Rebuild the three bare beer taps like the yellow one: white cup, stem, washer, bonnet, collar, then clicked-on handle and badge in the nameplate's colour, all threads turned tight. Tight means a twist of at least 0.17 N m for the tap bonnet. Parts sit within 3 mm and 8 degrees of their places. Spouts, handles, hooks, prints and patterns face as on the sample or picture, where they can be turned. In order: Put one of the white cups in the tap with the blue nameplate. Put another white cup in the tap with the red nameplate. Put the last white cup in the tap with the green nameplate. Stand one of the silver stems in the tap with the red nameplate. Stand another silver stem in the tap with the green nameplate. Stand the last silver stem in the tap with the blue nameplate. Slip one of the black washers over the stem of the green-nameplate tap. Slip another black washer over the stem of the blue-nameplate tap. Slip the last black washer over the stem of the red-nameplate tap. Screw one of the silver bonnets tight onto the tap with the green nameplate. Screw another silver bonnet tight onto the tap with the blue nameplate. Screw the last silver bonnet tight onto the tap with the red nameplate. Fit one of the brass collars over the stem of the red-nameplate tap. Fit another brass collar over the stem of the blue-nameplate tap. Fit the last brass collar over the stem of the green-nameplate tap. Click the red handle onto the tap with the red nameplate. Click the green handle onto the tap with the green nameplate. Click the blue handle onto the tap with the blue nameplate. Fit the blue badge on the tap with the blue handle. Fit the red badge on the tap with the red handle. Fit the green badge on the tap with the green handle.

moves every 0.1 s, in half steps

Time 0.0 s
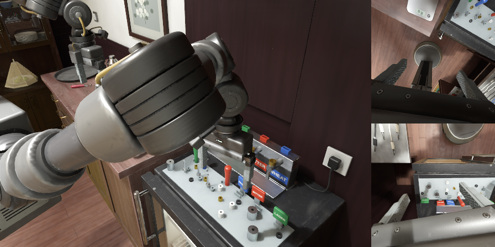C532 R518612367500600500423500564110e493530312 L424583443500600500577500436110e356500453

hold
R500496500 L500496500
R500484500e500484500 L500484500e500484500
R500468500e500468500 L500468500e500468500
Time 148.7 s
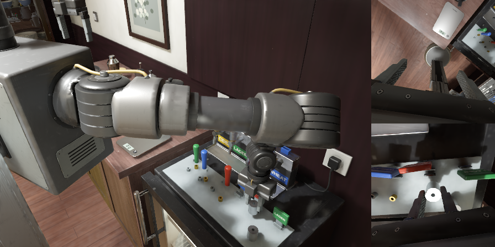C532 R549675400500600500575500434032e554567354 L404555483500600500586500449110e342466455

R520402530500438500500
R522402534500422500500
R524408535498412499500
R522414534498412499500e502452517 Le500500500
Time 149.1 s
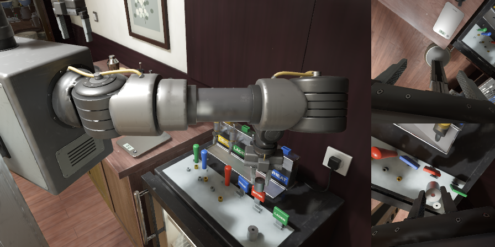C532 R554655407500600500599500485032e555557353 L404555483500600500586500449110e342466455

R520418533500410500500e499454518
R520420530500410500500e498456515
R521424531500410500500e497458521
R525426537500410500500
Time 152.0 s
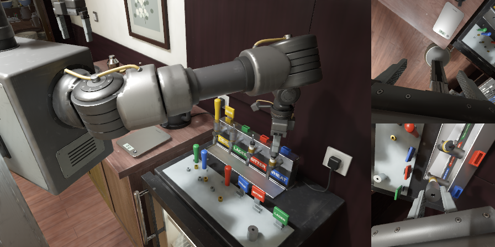C532 R572642432500600500533500594032e552547380 L404555483500600500586500449110e342466455

R499508502
R497510501
R498510499
R498510499
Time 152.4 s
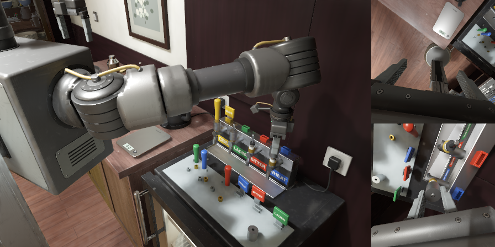C532 R572645432500600500533500594032e552548380 L404555483500600500586500449110e342466455

R500510500
R500510500
R500508500
R500508500
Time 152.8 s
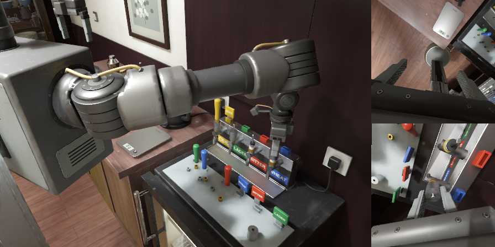C532 R572647432500600500533500594032e552550381 L404555483500600500586500449110e342466455

R500510500
R500510500
R498510499
R498510499
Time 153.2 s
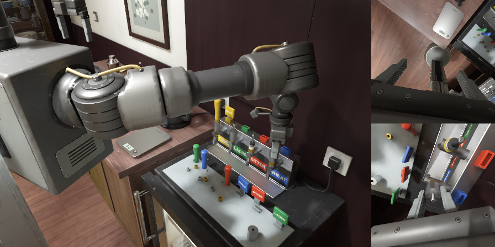C532 R572649432500600500533500594032e552551381 L404555483500600500586500449110e342466455

R500510500
R500508500
R500508500
R498510499
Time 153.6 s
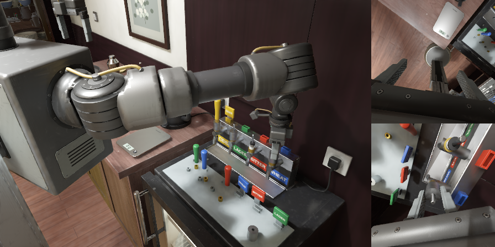C532 R572650432500600500533500594032e552552382 L404555483500600500586500449110e342466455

hold
R502500501
R503500499
hold
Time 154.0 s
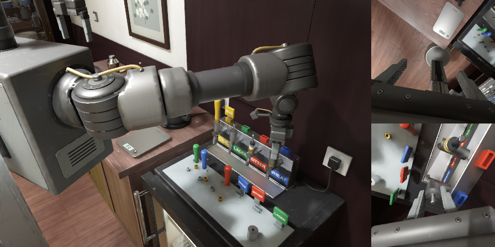C532 R572650432500600500533500594032e552552382 L404555483500600500586500449110e342466455

hold
hold
hold
hold
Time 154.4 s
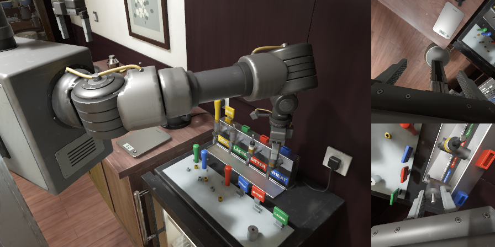C532 R572650432500600500533500594032e552552382 L404555483500600500586500449110e342466455

R500502500500510500500
R498502499500546500500
R498502499500582500500
R500502500500600500500
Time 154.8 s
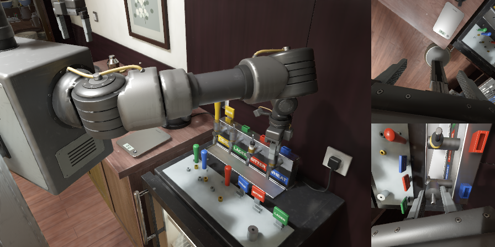C532 R572651432500600500567500574032e553554381 L404555483500600500586500449110e342466455

R499500502500602500500
R500500500501602498500
R500500500501602498500
R500502500501602498500
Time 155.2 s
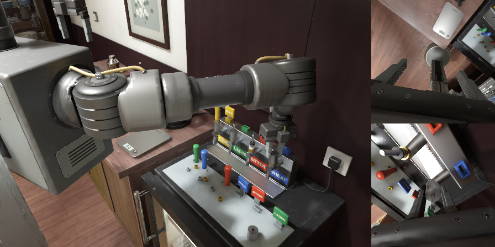C532 R572651432500600500599500510032e553557380 L404555483500600500586500449110e342466455

R500504500501604498500
R500502500501604498500
R502502501500604500500
R502502501500602500500
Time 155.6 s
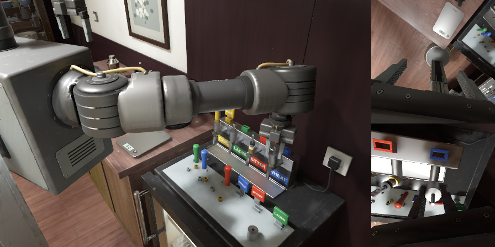C532 R572651432500600500580500439032e553561379 L404555483500600500586500449110e342466455

R500502500501602498500
R500502500500602500500
R502504501500602500500
R500504500500604500500
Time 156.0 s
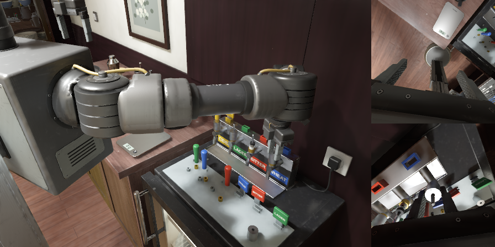C532 R572651432500600500518500402032e553564378 L404555483500600500586500449110e342466455

R500502500500604500500
R500502500500602500500
R500502500500602500500
R500504500500604500500
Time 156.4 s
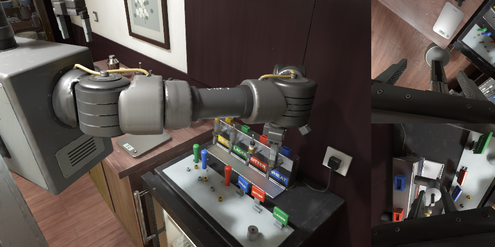C532 R572651432500600500446500416032e553567377 L404555483500600500586500449110e342466455

R500504500500604500500
R500502500500604500500
R500502500502602501500
R500502500502602501500
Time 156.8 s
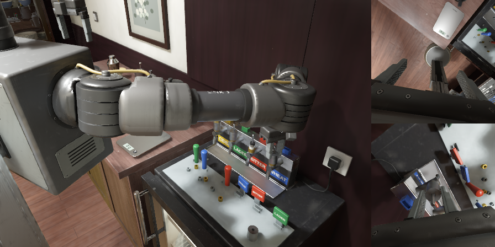C532 R572651432500600500403500474032e552570377 L404555483500600500586500449110e342466455

R500502500500604500500
R500502500500604500500
R500502500502602501500
R500504500502602501500
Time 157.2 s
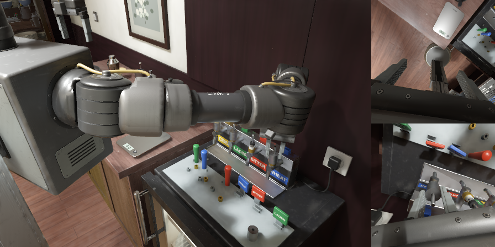C532 R572651432500600500411500546032e552571377 L404555483500600500586500449110e342466455

R500504500500604500500
R500502500502604501500
R500502500502604501500
R500502500502588501500
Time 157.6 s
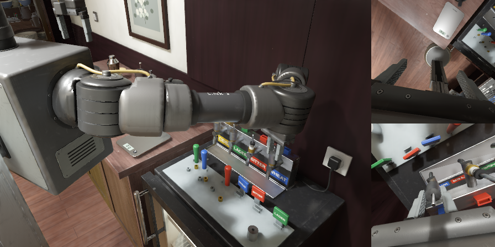C532 R572651432500600500466500594032e552571377 L404555483500600500586500449110e342466455

R500502500502548501500
R500502500502516501500
hold
hold
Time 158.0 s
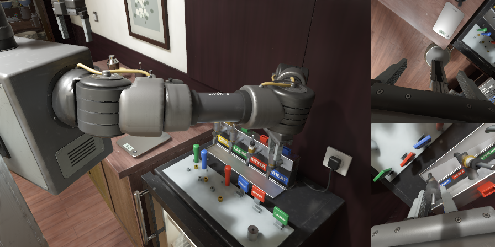C532 R572651432500600500479500598032e552571378 L404555483500600500586500449110e342466455

R500500500500500500500
L501500498
hold
hold
L500500500
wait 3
R500500500500500500510
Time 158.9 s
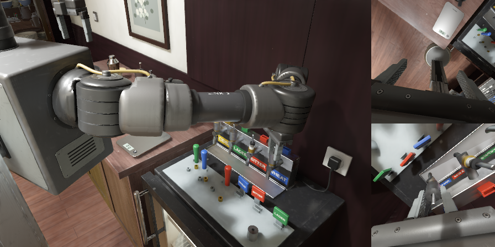C532 R572651432500600500479500598032e552571378 L404555483500600500586500449110e342466455

R500500500500500500508
hold
hold
R500500500500494500500
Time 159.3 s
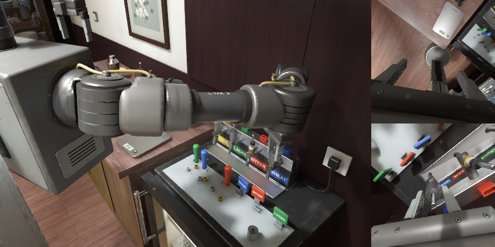C532 R572651432500600500479500598040e552571378 L404555483500600500586500449110e342466455

R499500502500458500500e502482501
R499502502500416500500e503454502
R500500500500394500500e505440507
R501500498500390500500e501450505
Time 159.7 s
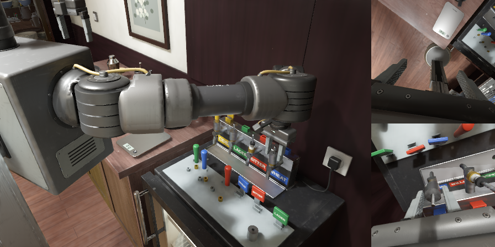C532 R572652432500600500435500576040e553563378 L404555483500600500586500449110e342466455

R501498498500390500500
R498500499500390500500
R500500500500388500500
R500500500500388500500
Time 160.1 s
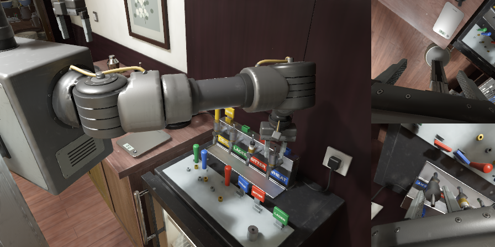C532 R572652432500600500400500507040e553559379 L404555483500600500586500449110e342466455

R500500500500388500500e500480507
R500500500500390500500
R500498500501388498500
R498498499501388498500
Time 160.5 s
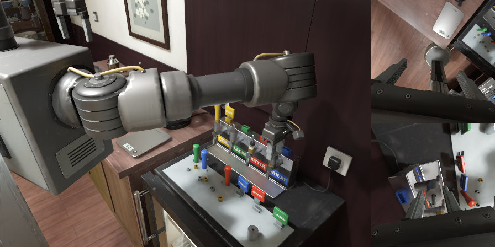C532 R572652432500600500426500433040e553555380 L404555483500600500586500449110e342467455

R498500499498388499500
R500500500500390500500
R500500500500388500500
R500500500500388500500e503496499
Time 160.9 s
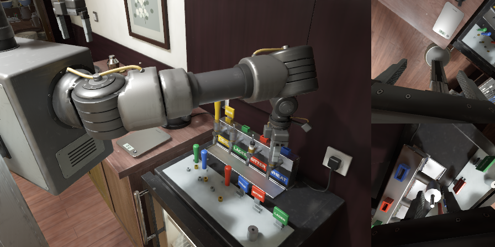C532 R572652432500600500498500400040e552553381 L404555483500600500586500449110e342467455

R500500500500388500500
R501500498500390500500e500502500
R500498500501388498500
R500500500501388498500e502500497
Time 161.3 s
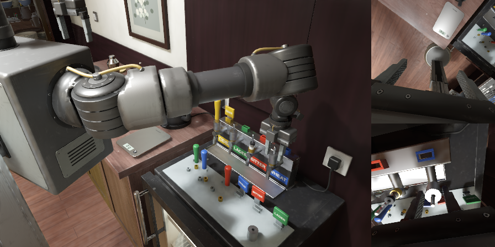C532 R572652432500600500570500429040e552552382 L404555483500600500586500449110e342466455

R500500500500388500500 Le500502500
R500500500500388500500e502506497
R499500502500388500500
R500498500500388500500e501504498
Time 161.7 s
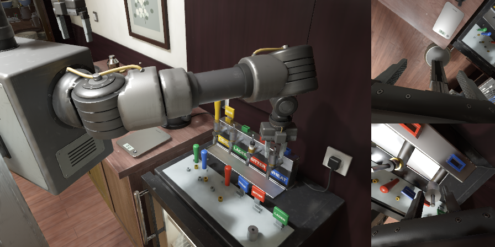C532 R572652432500600500600500502040e552553382 L404555483500600500586500449110e342466455

R500500500500388500500
R499500497500394500500e502502497
R500498500501428498500
hold
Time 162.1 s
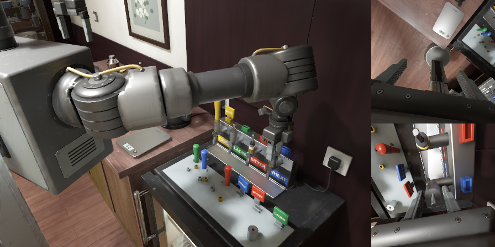C532 R572652432500600500575500566040e552553381 L404555483500600500586500449110e342466455

hold
hold
R498500499500500500488
hold
R500500500
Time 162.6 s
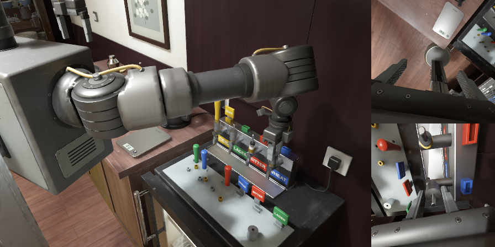C532 R572652432500600500574499567032e553553381 L404555483500600500586500449110e342466455

hold
hold
R500500500500508500500
R500500500500546500500
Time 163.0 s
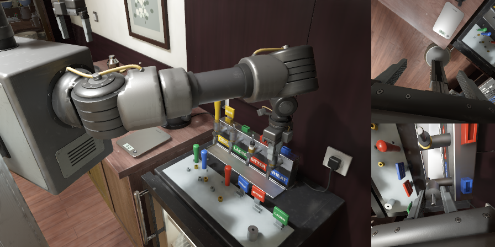C532 R572652432500600500577499563032e552553381 L404555483500600500586500449110e342466455

R500500500500586500500
R500500500500606500500
R500500500499606502500
R500500500499582502500
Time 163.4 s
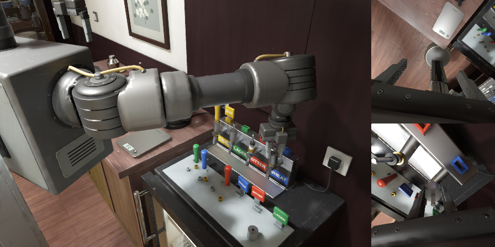C532 R572652432501600500600499497032e553556380 L404555483500600500586500449110e342466455

R502500501500554500500
R502500501502540501500
R502500501502538501500
R502500501502538501500
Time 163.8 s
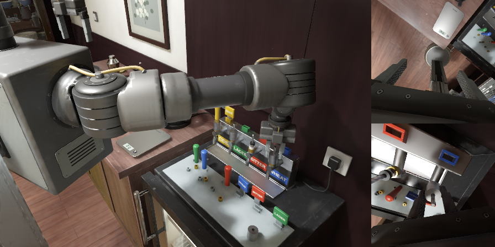C532 R572652432501600500594499467032e553558379 L404555483500600500586500449110e342466455

R502500501502542501500
R502500501502566501500
R502500501502592501500
R502498501502606501500e500506496
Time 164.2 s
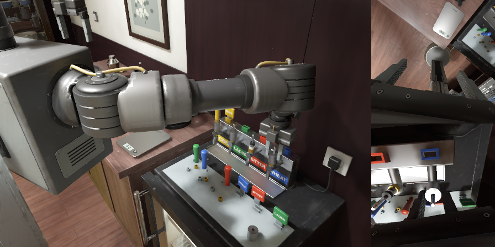C532 R572652432501600500564499424032e553560379 L404555483500600500586500449110e342466455

R502498501502606501500e502498501
R502498501502584501500
R502498501502556501500
R502498501502540501500
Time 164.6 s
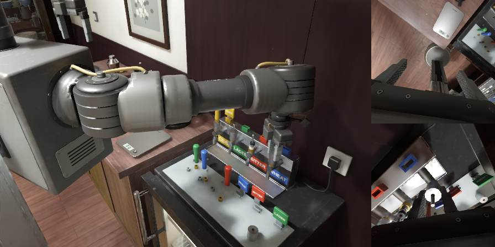C532 R572652432500600499516499401032e553561379 L404555483500600500586500449110e342466455

R502498501502536501500
R502498501502536501500e501496498
R502498501503542499500e502492497
R502498501503566499500
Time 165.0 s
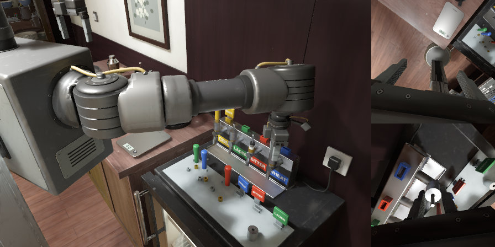C532 R572652432500600499485499401032e553561379 L404555483500600500586500449110e342467455

R502498501503588499500e501500494
R502498501503578499500e503490499
R502498501503554499500
R502498501503540499500
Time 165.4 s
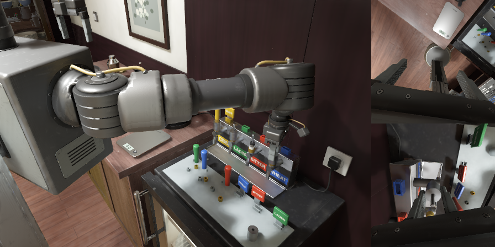C532 R572652432500600499440499420032e553560380 L404555483500600500586500449110e342466455

R502498501503536499500
R502498501501536498500
R502498501501542498500
R503498499501566498500e500496496
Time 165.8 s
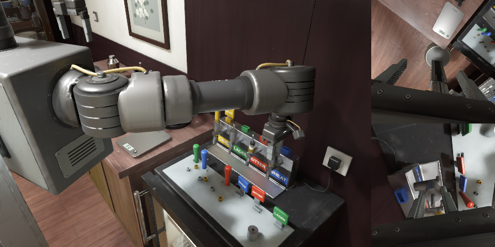C532 R572652432500600499419499442032e553561379 L404555483500600500586500449110e342466455

R503498499501594498500
R501498498501608498500e502494497
R500498500501606498500
R500498500501580498500
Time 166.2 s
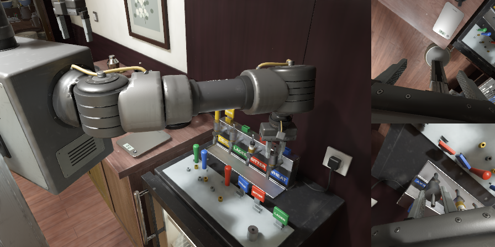C532 R572652432500600500401500511032e553561379 L404555483500600500586500449110e342466455

R500498500501554498500e501498498
R500498500501540498500
R500498500501538498500e501490498
R500498500501536498500
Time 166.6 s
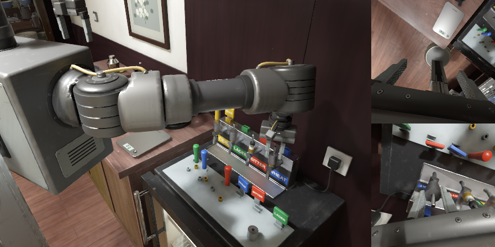C532 R572652432500600500409500541032e553561379 L404555483500600500586500449110e342466455

R500498500501542498500
R500498500500566500500
R500498500500594500500e500498500
R500498500500608500500
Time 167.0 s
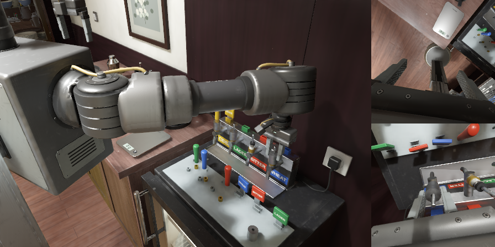C532 R572652432500600500442500582032e553561379 L404555483500600500586500449110e342466455

R500498500500602500500
R500498500500568500500
hold
hold
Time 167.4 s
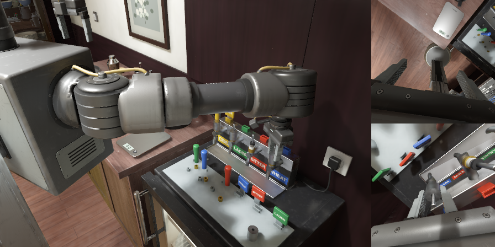C532 R572652432500600500478500598032e553563378 L404555483500600500586500449110e342467455

R500498500500500500500
R500498500500500500510
R500498500500500500508
hold
hold
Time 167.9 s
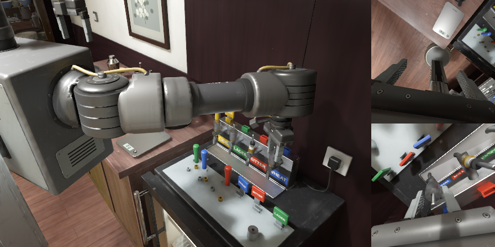C532 R572652432500600500478500598040e553563378 L404555483500600500586500449110e342467455

R498500499500492500500
R500500500500456500500e499488502
R500498500498414499500
R499498502498394499500
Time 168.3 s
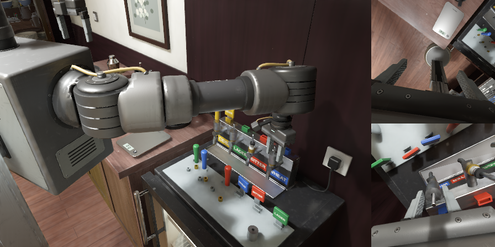C532 R572652432500600500450500586040e553561379 L404555483500600500586500449110e342466455

R497500501500390500500
R498500499500388500500e501484503
R501500498500388500500
R500500500500388500500
